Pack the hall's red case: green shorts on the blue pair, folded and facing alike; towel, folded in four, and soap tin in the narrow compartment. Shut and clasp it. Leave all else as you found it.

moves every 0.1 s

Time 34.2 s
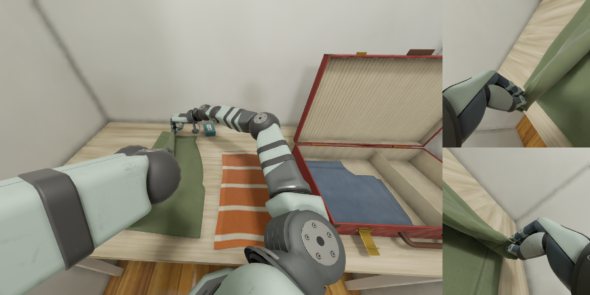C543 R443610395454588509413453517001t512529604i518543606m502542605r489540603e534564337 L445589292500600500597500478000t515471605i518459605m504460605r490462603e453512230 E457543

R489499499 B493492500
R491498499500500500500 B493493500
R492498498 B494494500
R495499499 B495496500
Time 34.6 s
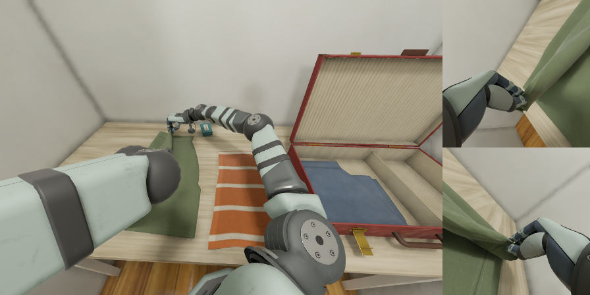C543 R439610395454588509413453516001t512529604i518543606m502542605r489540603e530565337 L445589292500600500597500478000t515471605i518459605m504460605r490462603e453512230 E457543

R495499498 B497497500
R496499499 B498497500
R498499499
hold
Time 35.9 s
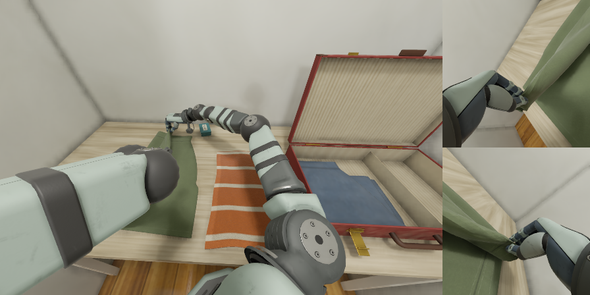C543 R437610396454588509413453517001t512529604i518543606m502542605r489540603e528566337 L444589293500600500597500477000t515471605i518459605m504460605r490462603e453512230 E457543

R498498502500501500500 L494500501500501500500 B493494505
R498499502500501500500 L493499501500501500500 B492492507
R498499502500502500500 L493499502500502500500 B491491508
R498499503500502500500 L492499504 B490491509
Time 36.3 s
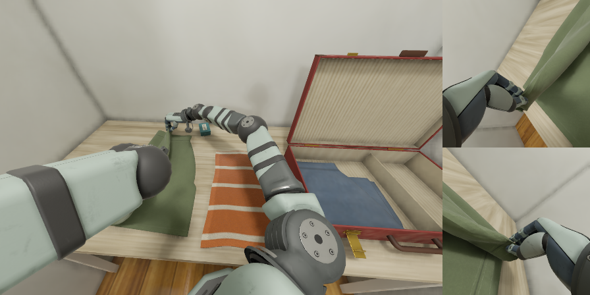C543 R436610398454588510414453519001t512529604i518543606m502542605r489540603e526566336 L441589294500600499597500475000t515471605i518459605m504460605r490462603e451512230 E457543

R498499504501502500500 L490499504501502500500 B489490509
R497498504501502500500 L490499504501502500500 B489489510
R497498504500502500500 L490500504500502500500 B489489510
R498499505500502500500 L490499505500502500500 B488489511
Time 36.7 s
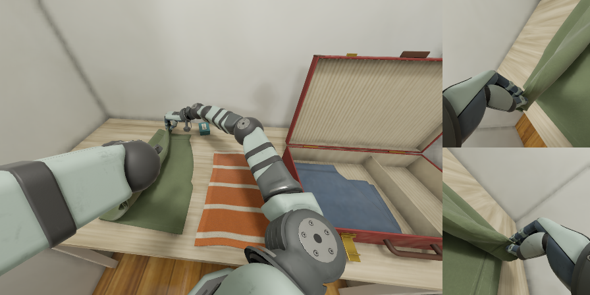C543 R435610401454588511414453521001t512529604i518543606m502542605r489540603e523568336 L437589297500600500596500472000t515471605i518459605m504460605r490462603e449513231 E457543

R498500505500503500500 L489499505500502500500 B488488511
R497498504 L489499504500502500500 B488488511
R498498505500502500500 L490499504500502500500 B488489510
R498499505500502500500 L491500504500502500500 B489490509
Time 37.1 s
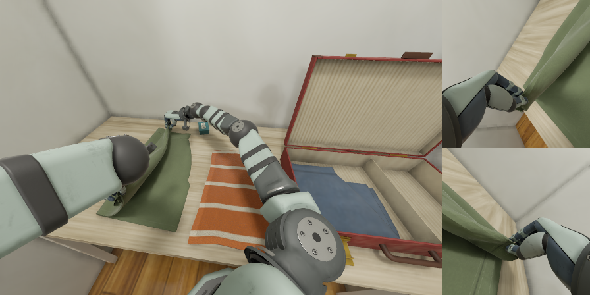C543 R434610403455588513415453523001t512529604i518543606m502542605r489540603e519570335 L433589299500600500595500470000t515471605i518459605m504460605r490462603e448514231 E457543

R497499503501502500500 L491499503501502500500 B490490509
R498498503501502500500 L492499503 B491491508
R498500502500502500500 L493500503500501500500 B492492507
R500499502 L494500502500501500500 B493494506
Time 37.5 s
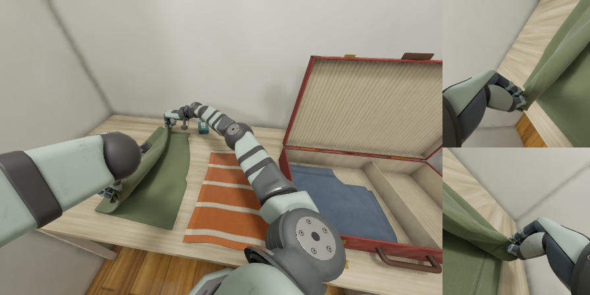C543 R433610405455588514416453526001t512529604i518543606m502542605r489540603e516571335 L430589301500600500595500468000t515471605i518459605m504460605r490462603e446514232 E457543

R499499501 L495499502500501500500 B494495505
L496499501 B495496504
R500498498500501500500 L498499500500501500500
hold
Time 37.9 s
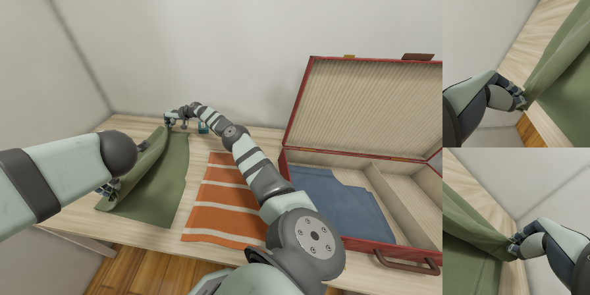C543 R432610406455588514416453527001t512529604i518543606m502542605r489540603e514573334 L428589302500600500594500466000t515471605i518459605m504460605r490462603e445515232 E457543

hold
hold
hold
hold
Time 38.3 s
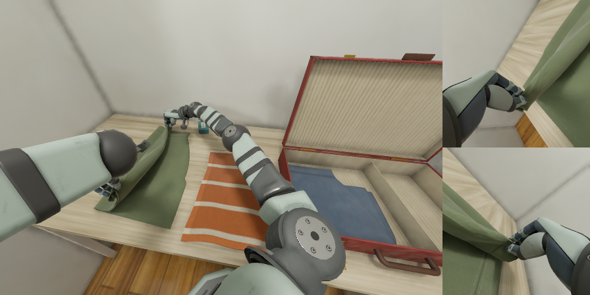C543 R433610406455588514416453527001t512529604i518543606m502542605r489540603e514573334 L428589302500600500594500466000t515471605i518459605m504460605r490462603e446515232 E457543

hold
hold
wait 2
R503501496500499501500 L507508497
R506504496 L513517495500501500500
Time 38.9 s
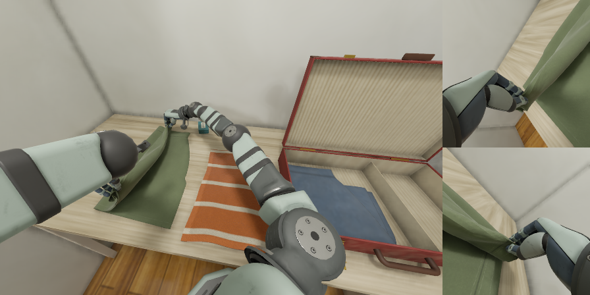C543 R433610406455588514416453526001t512529604i518543606m502542605r489540603e515573334 L429590302500600500594500466000t515471605i518458605m504460605r490462603e446515232 E457543

R508506496501499502500 L517522495500502500500
R508505496501498502500 L517522495
R507505495501498502500 L517522495500501500500
R507505495 L516521495
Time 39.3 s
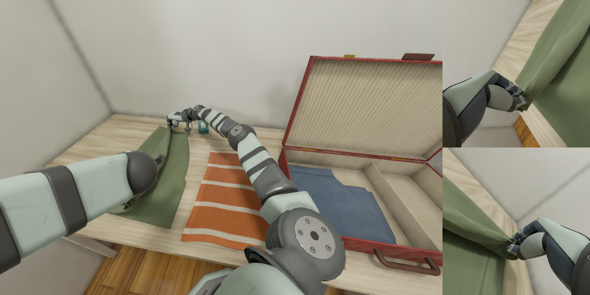C543 R436613405452587513416450524001t512529604i518543606m502542605r489540603e519573336 L436599300499600500593500464000t515471605i518458605m504460605r490462603e447517236 E457543

R507505496501499501500 L513520495500502499500
R506505497500498502500 L510519496
R505506497 L508518496
R505505498500499501500 L508519496501501500500
